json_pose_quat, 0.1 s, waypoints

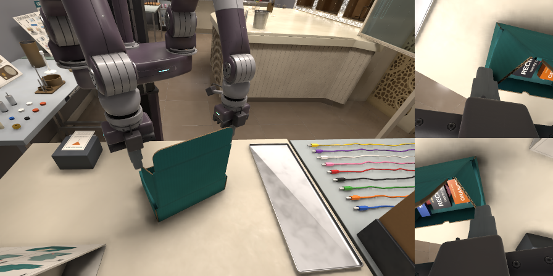R 482 -140 220, -1 0 -100, -1 -100 0, 0. L 489 138 193, 0 0 -100, 2 -100 0, 0. Base. Camera 841 -179 581, -63 43 -64, 52 85 6
{"right": {"position": [0.482, -0.140, 0.220], "rotation": [0.001, 1.000, -0.003, -0.003], "gripper": 0.000}, "left": {"position": [0.489, 0.138, 0.193], "rotation": [0.001, 1.000, 0.010, -0.002], "gripper": 0.000}, "base": [0.000, 0.000, 0.000]}

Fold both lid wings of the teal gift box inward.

{"right": {"position": [0.488, -0.128, 0.288], "rotation": [0.002, 1.000, 0.002, -0.004]}, "left": {"position": [0.515, 0.170, 0.205], "rotation": [0.001, 0.997, 0.076, -0.002]}, "base": [0.000, 0.000, 0.001]}
